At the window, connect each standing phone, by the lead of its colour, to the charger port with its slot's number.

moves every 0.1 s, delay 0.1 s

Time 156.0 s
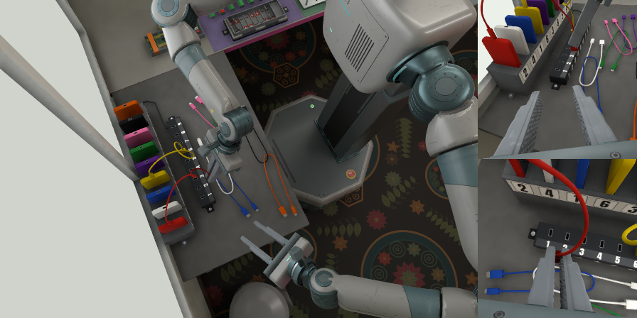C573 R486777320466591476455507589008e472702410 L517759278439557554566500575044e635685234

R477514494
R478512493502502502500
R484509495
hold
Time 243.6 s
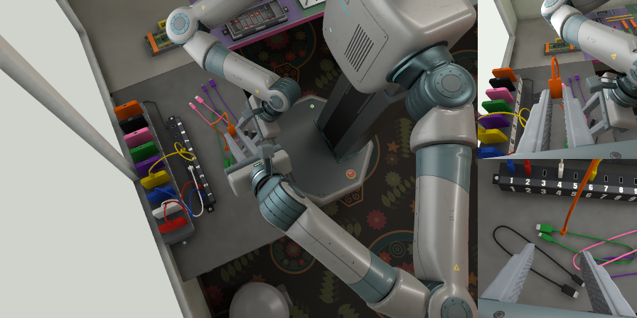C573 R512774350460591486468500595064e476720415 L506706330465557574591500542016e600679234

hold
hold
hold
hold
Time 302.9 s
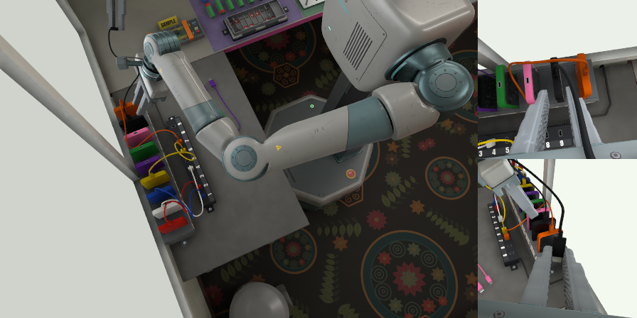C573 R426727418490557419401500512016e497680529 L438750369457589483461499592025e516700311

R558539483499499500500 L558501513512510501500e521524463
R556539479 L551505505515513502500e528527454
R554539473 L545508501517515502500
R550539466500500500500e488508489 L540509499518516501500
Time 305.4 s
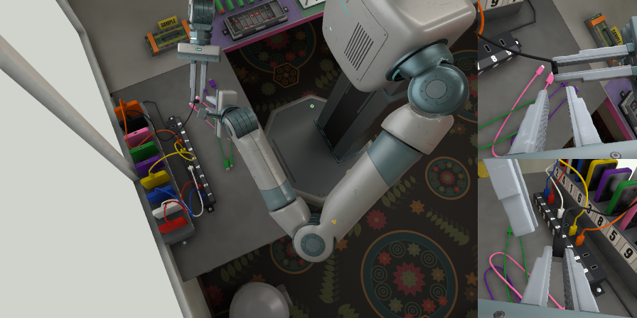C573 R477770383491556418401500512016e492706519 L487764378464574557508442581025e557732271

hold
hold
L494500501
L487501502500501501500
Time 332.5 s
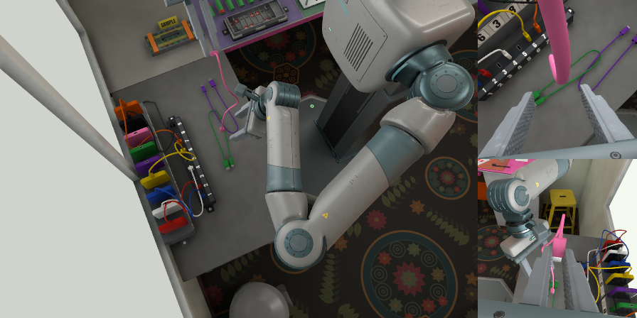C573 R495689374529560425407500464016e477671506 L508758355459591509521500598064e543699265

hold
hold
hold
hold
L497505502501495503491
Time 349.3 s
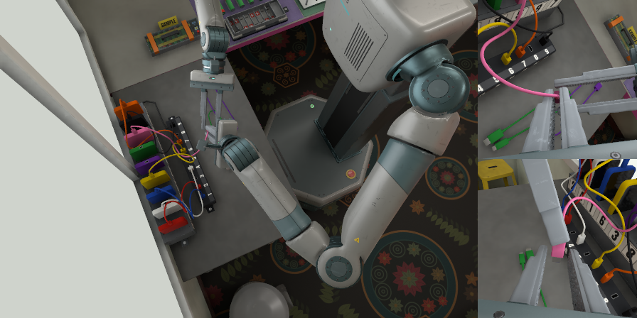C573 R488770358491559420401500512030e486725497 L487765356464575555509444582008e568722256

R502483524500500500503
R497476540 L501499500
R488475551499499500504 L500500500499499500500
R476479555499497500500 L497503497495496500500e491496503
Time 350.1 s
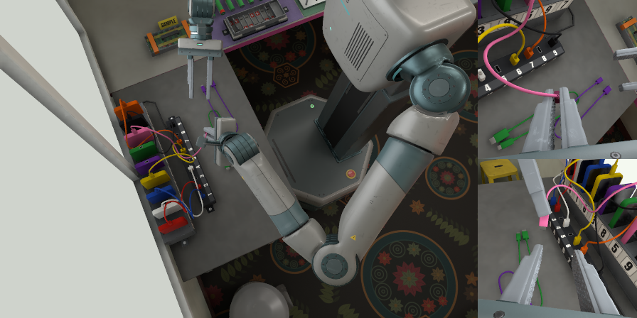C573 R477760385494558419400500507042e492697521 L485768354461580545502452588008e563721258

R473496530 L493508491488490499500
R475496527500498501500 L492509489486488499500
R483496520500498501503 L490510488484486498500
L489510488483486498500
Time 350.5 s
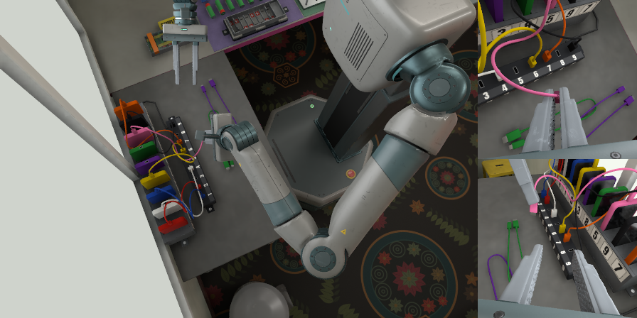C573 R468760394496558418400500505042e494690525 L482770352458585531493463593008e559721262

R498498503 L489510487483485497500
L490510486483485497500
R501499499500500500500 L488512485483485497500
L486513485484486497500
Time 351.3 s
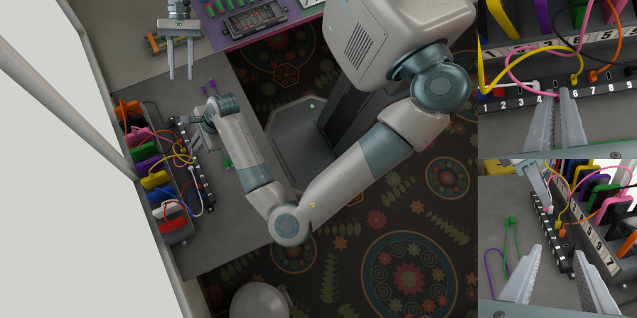C573 R466759397497557418400500503045e495690527 L471780343461591485462499592008e540721280

L487508492
L493504496
hold
hold
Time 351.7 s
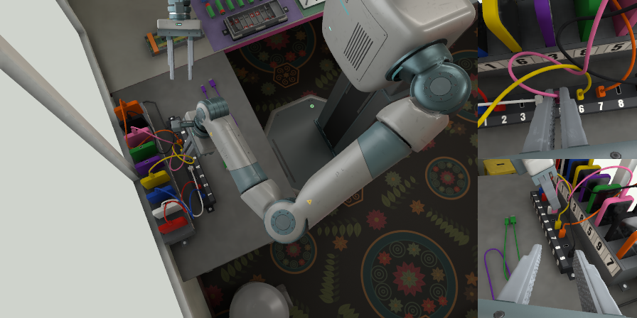C573 R466759397497557418400500503045e495690527 L467782341461591484461500592008e540721281

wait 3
R502499499
R503498498
hold
hold
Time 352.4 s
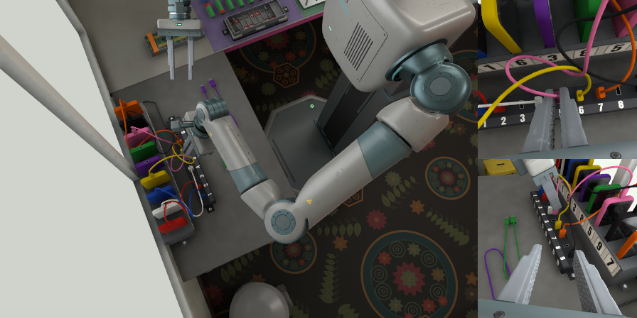C573 R466759397497557418400500503045e495690527 L467783341461591484461500592008e540721280

hold
L501507500
L502513500500499500500
L502516500
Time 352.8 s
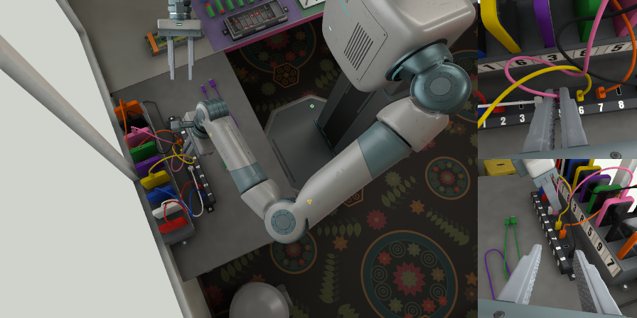C573 R466759397497557418400500503045e495690527 L467784341461591484461500592008e540721281

L502513500
L501510500500500500500
L501508500
L501508500
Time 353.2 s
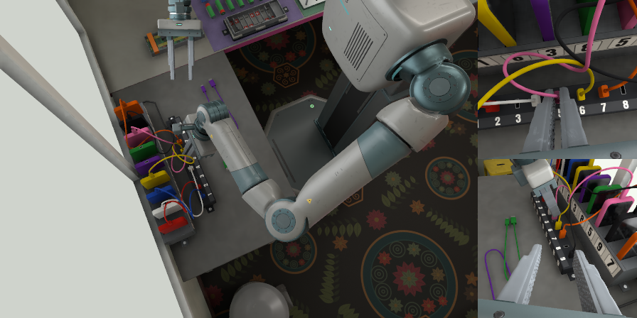C573 R466759397497557418400500503045e495690527 L467789341461591483460500592008e541724282

L502509500
L501511500
L501512500
L501512500
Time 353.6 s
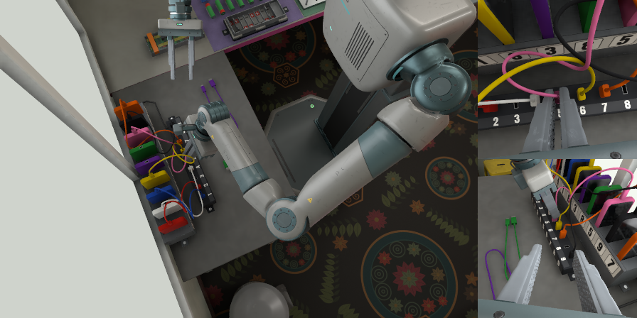C573 R466759397497557418400500503045e495690527 L467790341461590483460500592008e541725282

hold
hold
L501504499
L502500499
L501499499
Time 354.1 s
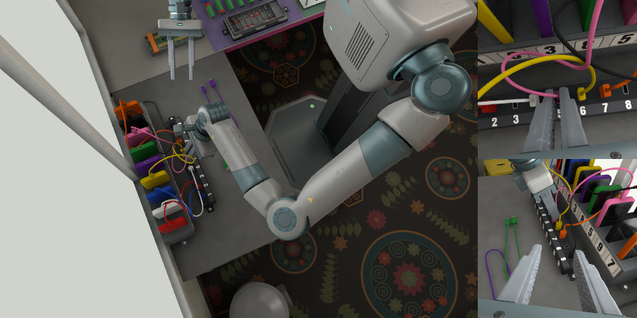C573 R466759397497557418400500503045e495690526 L467791341461590483460500592008e541726282

L501498500
L501497500
Le497495500
hold
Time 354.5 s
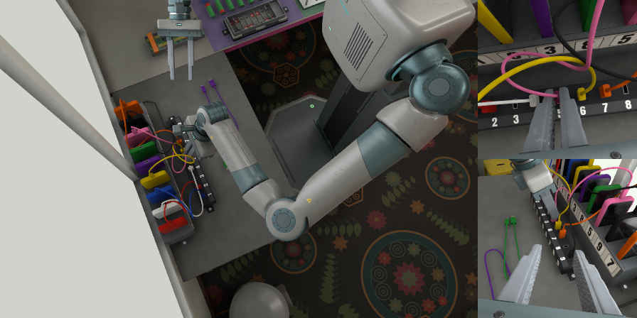C573 R466759397497557418400500503045e495690527 L467791341462591483460500592008e541726282

hold
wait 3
L502496500
hold
hold
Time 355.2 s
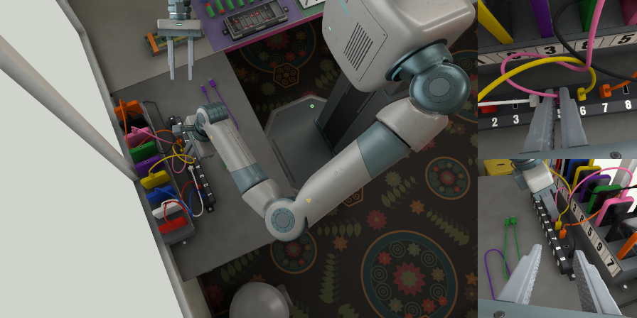C573 R466759397497557418400500503045e495690527 L467791341462591484460500592008e541725282

L502497500
L502499500
hold
L502499500500500500511
hold
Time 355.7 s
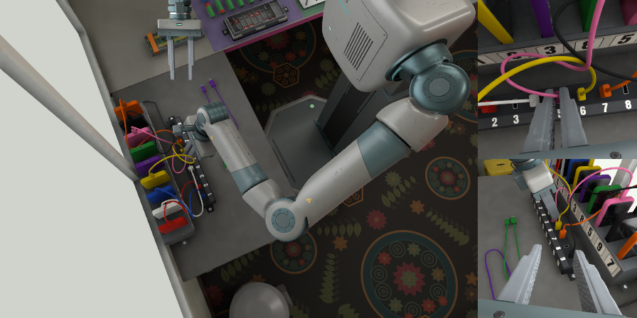C573 R466759397497557418400500503045e495690527 L467790341461591483460500592013e541725282

R502500500501499500497 L503498500
R506505503506496500500 L507490501
R511510508511493500500 L515481505500500500503
R515514512517491501500 L530477512
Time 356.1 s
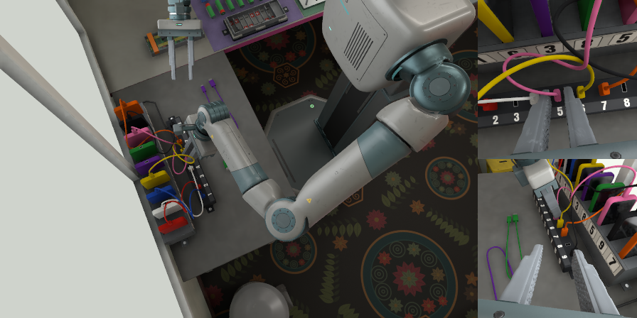C573 R467760397499560420400500501042e495690526 L468789341462591483460500592022e541725282

R517516516520489501496e487492488 L545479520500501500500
R517517517521488503500e485493485 L555484525500503500500
R517517518521488503497e484494483 L557490526499506501500
R517517517522487504500e482497480 L546496523499512502500
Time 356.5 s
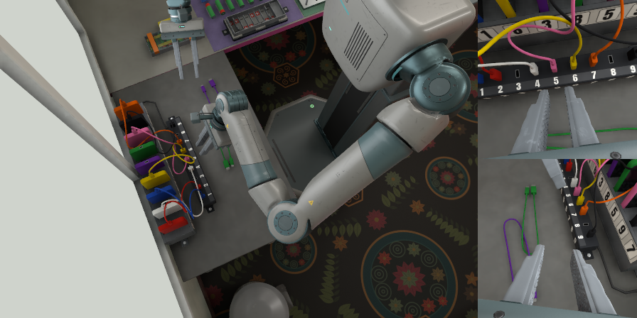C573 R472766402507576435401499488035e492687524 L482782348461591484462500593022e542725281

R516517518522488504500e481496478 L533501519499518503497
R515517518522487505500 L519504513499522504500
R515516518521488506496 L510506510499524505500e511493483
R515516518521487507500 L505507509500525505500e512491481
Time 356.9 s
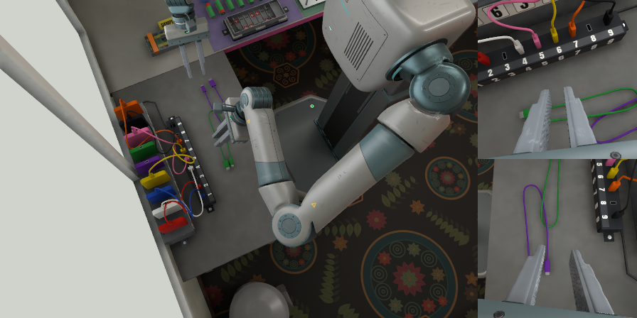C573 R478772409511591460404500472031e485686516 L492783354454588493485500599019e546726277

R514515518520488508497 L504507509500525505495e512490480
R514516519520488508500 L504507509500525505500
R513516518520488509500 L504507509501525505497
R513522518519488509500 L505507509501525505500
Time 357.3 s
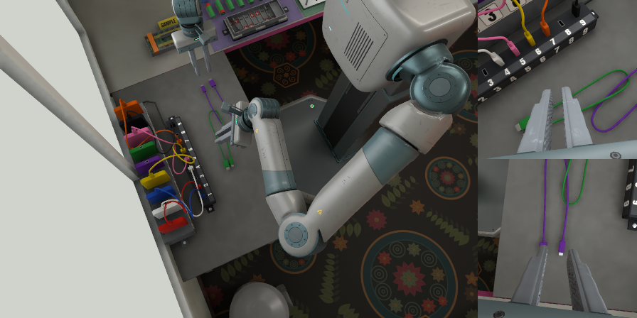C573 R482778415507598483409500459028e479686507 L493786357449586507514500599011e550723270

R511528516517489509500 L505506509502524505500
R509533511512492506500 L505506509502524505500
R505532506 L505506509502524505497e512486482
R503522502 L506507509502525505500e510484483
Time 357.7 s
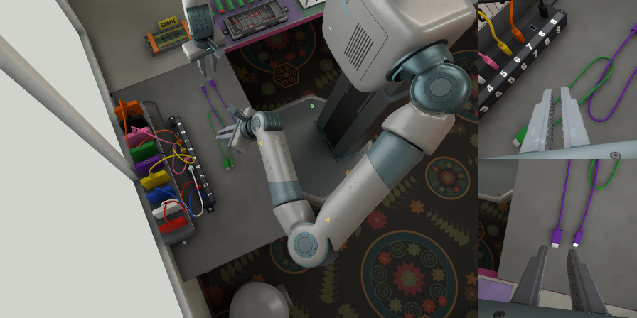C573 R485788419501600499414500450028e474691499 L495788360448582523541500591005e555721265

R502511501 L506507509503525505495e509483484
R501503500500500501500 L507507509503525505500e506482486
R501500500 L507506509504524504500e502480489
L507505508503522503500
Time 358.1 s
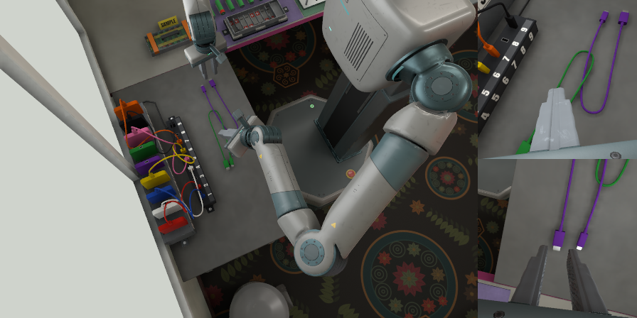C573 R485791419500600500414500450028e474693498 L497791363453579540565500576000e557715260

L505504507503519503500
L504503504502513502500
hold
L502500501
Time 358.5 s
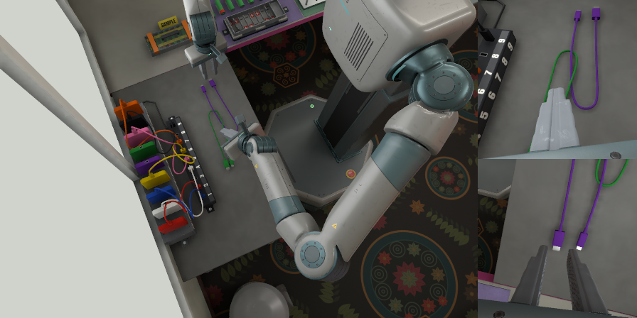C573 R485791419500600500414500450028e474693498 L498792365459576550577500563000e556710258

hold
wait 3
R500499500 L501501500
hold
hold
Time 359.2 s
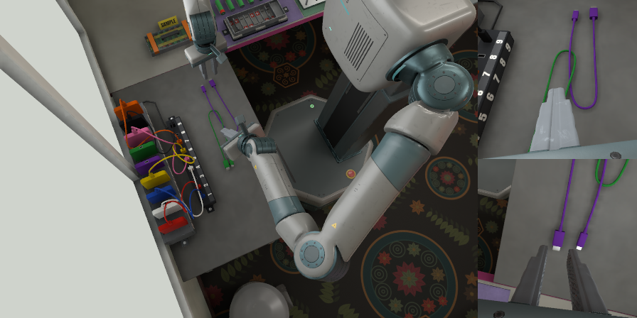C573 R485791419500600500414500450028e474693498 L498793365459576550578500563000e556710258

hold
hold
R501508500500502500500
R501518501500503500500
R502527501501504500500
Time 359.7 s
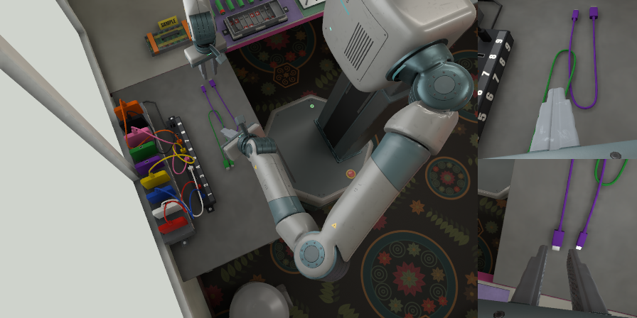C573 R485794420500600500413500451028e474694498 L498793365459576550578500563000e556710258

R502530501500504500500
R502525500500503500500
R501518500
R501509499 L501499500
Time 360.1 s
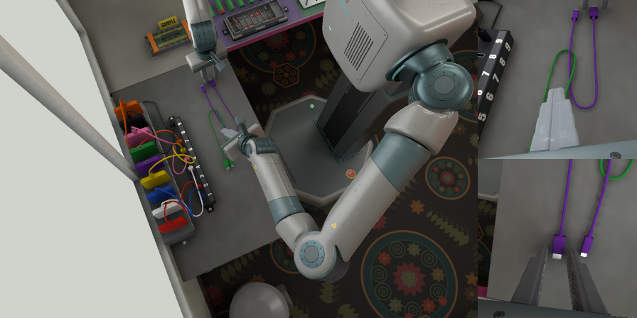C573 R485802420500600500411500454028e475699496 L498793365459576550578500563000e556710258

hold
hold
R501500500500500500472
hold
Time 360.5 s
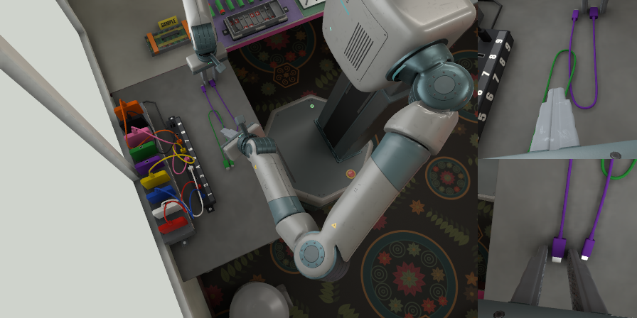C573 R485804420500600500411500454028e475700496 L498793365459576550578500563000e556710258

hold
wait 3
L501511500
L501522500
R501499500 L501526500
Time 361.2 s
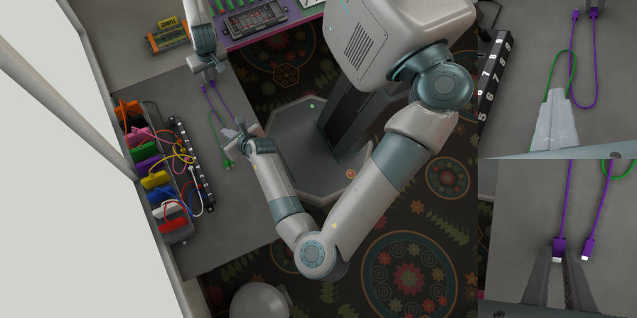C573 R485804420500600500411500454016e475700496 L498794365459576550578500563000e556712259

L501521500
L501512500
hold
hold
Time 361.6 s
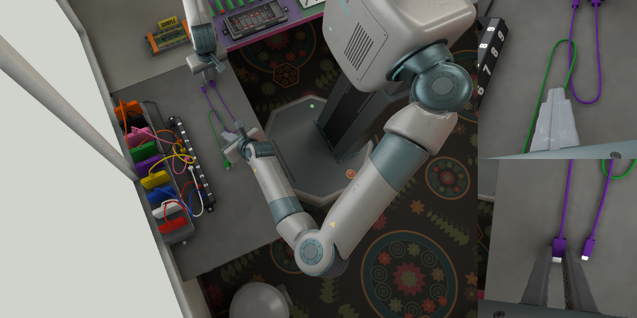C573 R485804420500600500411500454016e475700496 L498801365459576550578500563000e557716260

hold
hold
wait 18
L502498499500500500510
L505490496500500500508
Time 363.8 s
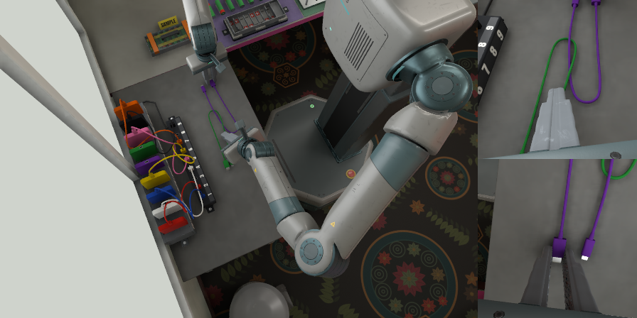C573 R485804420500600500411500454016e475700496 L498801365459576550578500563003e558716260

L508480492500500500512
L509469490499496499500
L510463491498492498510e503483490
Re498498497 L508462497497487497500e497490497
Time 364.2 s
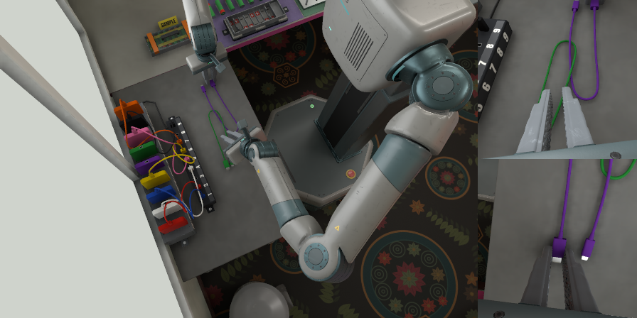C573 R485804420500600500411500454016e475700496 L500793362458577548575500566024e560712257

L505463501496483496508
L503465504495480495500
L502466505495479494509
L503466505496479494500
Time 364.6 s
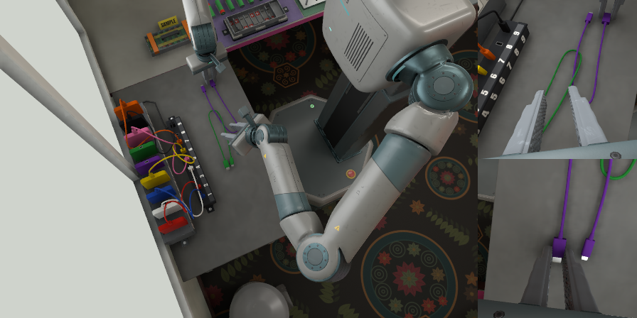C573 R485804420500600500411500454016e474700496 L501783363454581536562500578041e557711258

L503466505496479494508
L504467504497479494500
L504467505497479494509e466488526
L505467505497479493500
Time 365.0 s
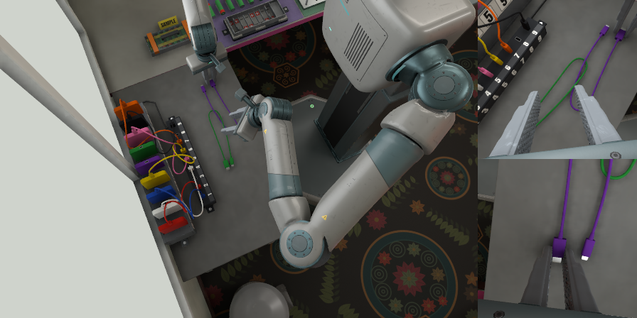C573 R485804420500600500411500454016e474700495 L502770364453586520539500592058e545709267

L505467505498480493506
L505469505498481494500
L505474504499484495500
L503482503499489497500
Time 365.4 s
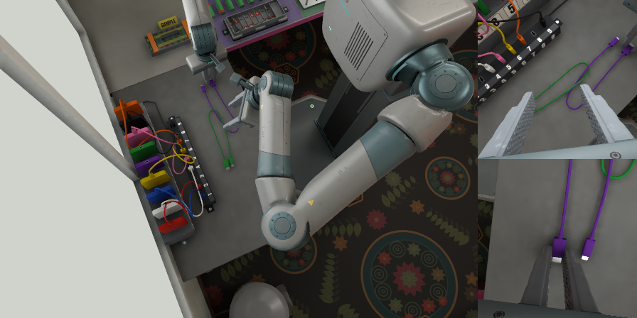C573 R485804420500600500411500454016e474700495 L503761366456589509519500598064e537706274

hold
hold
L502499499
hold
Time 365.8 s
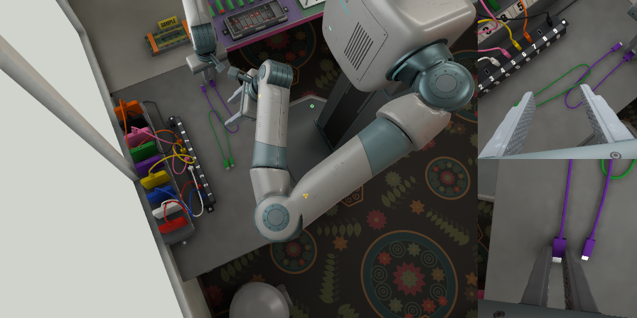C573 R485804420500600500411500454016e474700495 L503758367458590505512500599064e533704279

hold
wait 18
R502497499
R503488496
R505476491499500500500
